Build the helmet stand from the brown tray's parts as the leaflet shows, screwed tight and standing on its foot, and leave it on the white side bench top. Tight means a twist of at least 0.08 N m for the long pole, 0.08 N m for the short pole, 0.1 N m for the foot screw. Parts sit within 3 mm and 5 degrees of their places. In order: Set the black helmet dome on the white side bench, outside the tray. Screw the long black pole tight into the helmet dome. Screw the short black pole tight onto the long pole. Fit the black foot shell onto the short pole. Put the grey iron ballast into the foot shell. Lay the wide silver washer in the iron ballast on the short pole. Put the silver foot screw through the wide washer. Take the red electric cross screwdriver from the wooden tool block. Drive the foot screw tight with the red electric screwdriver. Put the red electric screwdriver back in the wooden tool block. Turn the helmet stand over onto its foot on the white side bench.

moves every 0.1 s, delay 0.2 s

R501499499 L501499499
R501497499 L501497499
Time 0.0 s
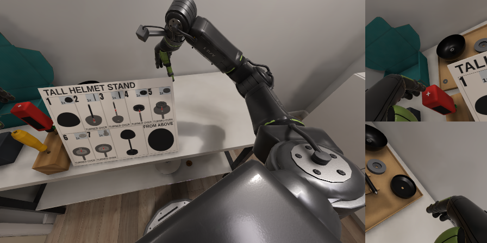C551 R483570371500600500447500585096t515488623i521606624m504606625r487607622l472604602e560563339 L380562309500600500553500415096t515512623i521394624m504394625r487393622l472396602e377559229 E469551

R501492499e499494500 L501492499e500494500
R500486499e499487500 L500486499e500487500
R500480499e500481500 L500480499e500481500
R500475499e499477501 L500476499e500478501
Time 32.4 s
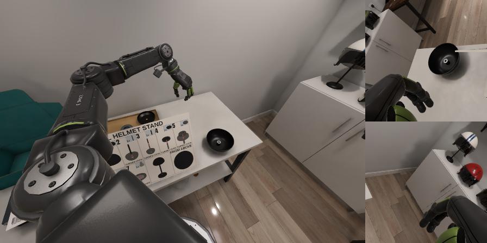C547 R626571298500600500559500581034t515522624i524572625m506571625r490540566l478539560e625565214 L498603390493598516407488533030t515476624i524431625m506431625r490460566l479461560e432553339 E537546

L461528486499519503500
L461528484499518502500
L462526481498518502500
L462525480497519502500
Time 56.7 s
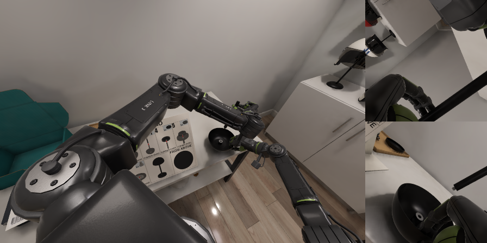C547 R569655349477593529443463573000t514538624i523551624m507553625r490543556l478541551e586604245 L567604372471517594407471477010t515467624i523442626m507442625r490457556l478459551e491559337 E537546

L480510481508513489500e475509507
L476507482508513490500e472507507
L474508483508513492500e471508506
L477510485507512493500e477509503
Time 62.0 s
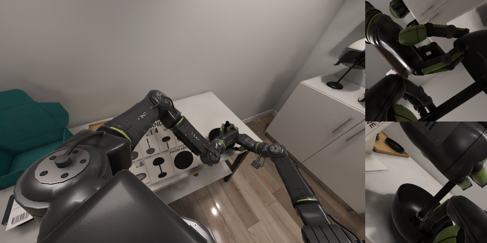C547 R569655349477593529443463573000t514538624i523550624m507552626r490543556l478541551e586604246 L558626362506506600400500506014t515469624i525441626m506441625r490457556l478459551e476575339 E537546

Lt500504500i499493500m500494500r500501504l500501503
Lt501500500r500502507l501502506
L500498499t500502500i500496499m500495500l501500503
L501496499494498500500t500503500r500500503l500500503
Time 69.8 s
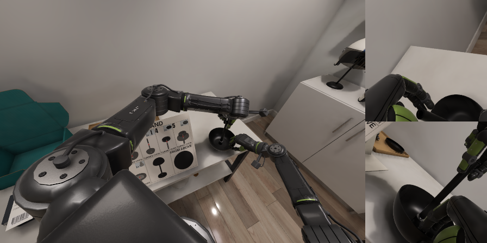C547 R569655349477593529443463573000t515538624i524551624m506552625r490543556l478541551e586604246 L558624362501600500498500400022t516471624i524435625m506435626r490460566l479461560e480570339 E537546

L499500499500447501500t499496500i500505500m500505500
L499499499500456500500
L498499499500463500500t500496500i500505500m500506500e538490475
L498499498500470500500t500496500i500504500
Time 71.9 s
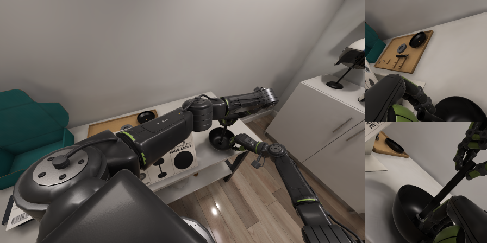C547 R569655349477593530443463573000t514538624i524550625m506552626r490543556l478541551e586604246 L557624363500600500593500464009t515466624i523443624m506441625r490459557l478459551e512570322 E537546

L498499498500542500500t500489497m500505498r500498499
L498499497500550500500t500488496i499504499m500506498e458498525
L498499497500555501500t500487496
L498500497500557501500
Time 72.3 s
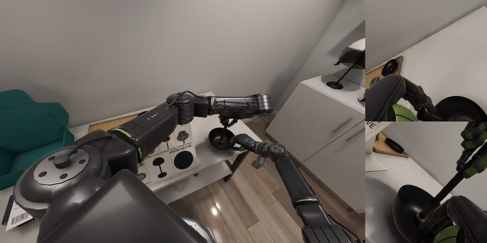C547 R569655349477593529443463573000t514538624i524550625m506552626r490543556l478541551e586604246 L557624363501600500560500420008t515466624i523443624m506442625r490457556l478458551e499572331 E537546

L499500497499558500500t499488496m500506497e451493517
L499500497499556500500
L499500498499556500500
L498500497499555499500e461491506
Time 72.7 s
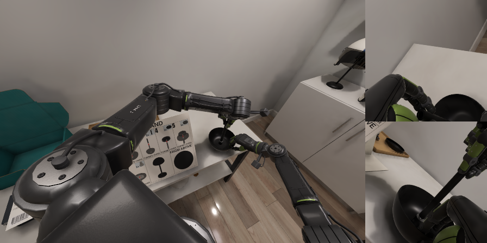C547 R569655349477593529443463573000t514538624i524550625m506552626r490543556l478541551e586604246 L557624362500600500481500402008t516465624i523443625m506442625r490457556l478458550e478569340 E537546

L498500498500550499500
L498500498500542499500e483491502
L499500499499538499500
Ri498493496m500496498 L499500500500537500500t497488496
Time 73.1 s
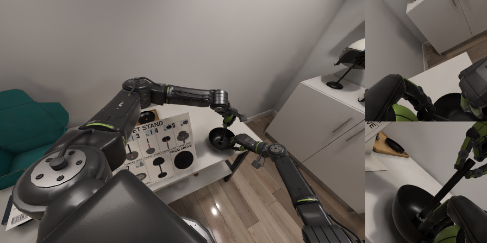C547 R569655349477593529443463573000t514538624i523550625m506552626r490543556l478541551e586604246 L557624362500600501419500441008t516465624i523443625m506442625r490457556l478458550e462565343 E537546

L500500500500536500500
L500500500500535500500
L500499500500536499500
L500499499500540500500e525522494
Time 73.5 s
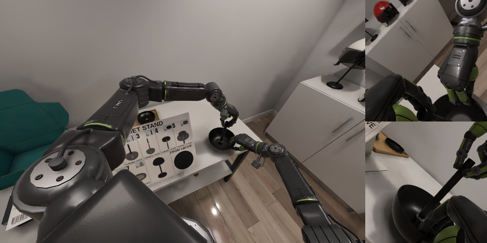C547 R569655349477593529443463573000t514538624i523550624m506552626r490543556l478541551e586604246 L557624362499600501400499492008t515465624i523443625m506441625r490457556l478458550e460564343 E537546

L500499499500544500500e538524491
L500499499500543500500
L499499499500539500500
L499499499501537501500t498490497m500506498
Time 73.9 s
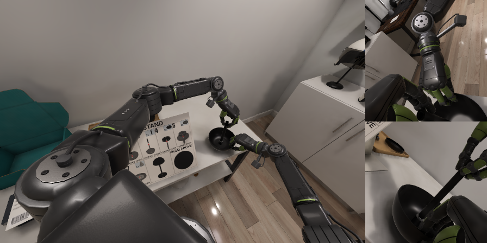C547 R569655349477593529443463573000t514538624i523550624m506552626r490543556l478541551e586604245 L557624362500600500413500549008t515465624i523443625m506441625r490457556l478458550e470572341 E537546

L499498499501526501500t499495498i500502499m500503499
L499498498500512500500t500501500i500499500m500499500
Lt500502500i500497500m500498500
Lt500504500i500495500m500496500
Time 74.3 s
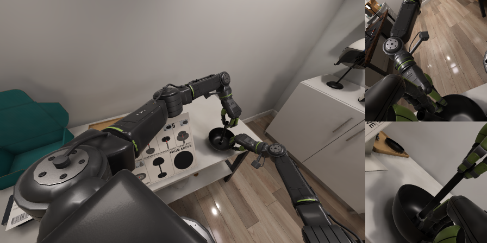C547 R569655349477593529443463573000t514538624i524551624m506553626r490543556l478541551e586604245 L556624362500600500443500582009t515466624i523443625m506441625r490457556l478458550e488570336 E537546

L499499499501489501500t500504500m500496500
L500500498501474501500
L499499497500465500500
L499498497499462499500e455506508
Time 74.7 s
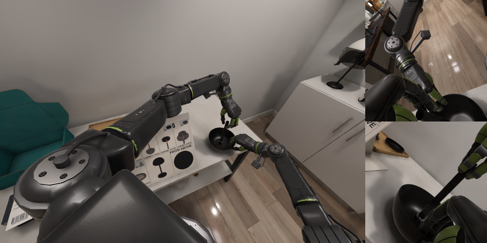C547 R569655349477593529443463573000t514538624i524550624m506553626r490543556l478541551e586604245 L556624362500600500435500576018t515470624i523438625m506436626r490457556l478458550e487570337 E537546

L500498497500459499500
L500499497500457499500i500499500m500499500r500501501l500501501
L501499497500458499500r500501502
L501499497499460499500l500500501
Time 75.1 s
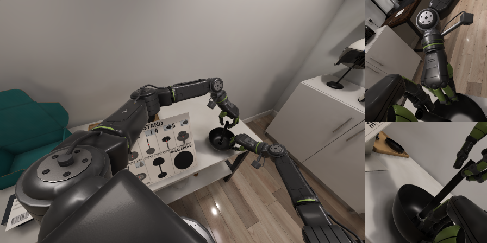C547 R569655349477593529443463573000t514538624i524550624m506553626r490543556l478541551e586604245 L557624362499600501404499528019t515470624i523437625m506435626r490457556l478458550e468573341 E537546

L502498497499461499500r500500502l501500501
L501499498500461500500t500501500i500499500r500500503l501501503
L501499498500460500500r500501504
L501498499500457500500i500499501r500500504l501502503
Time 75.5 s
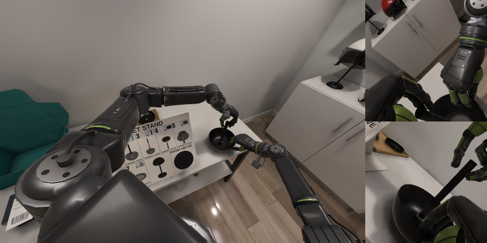C547 R569655349477593529443463573000t514538624i524550624m506553626r490543556l478541551e586604245 L557624362500600500405500470020t515471624i523436625m506435626r490458558l478459552e459571342 E537546

L502498500500451500500l500501505
L502499500500445500500r500500502l500500504
L501499500500442501500r500500502
L500498501500443501500l500500501
